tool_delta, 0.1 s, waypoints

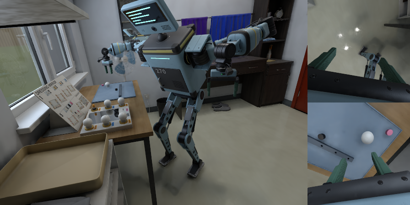R -488 310 1634, 0 100 2, -81 -1 59, 63. L 318 302 762, 1 100 0, -95 1 33, 110. Base. Camera 474, -3 39 92, 100 9 0

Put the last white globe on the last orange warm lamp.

R500500499500500500500 L500500500500500500500 B517470500
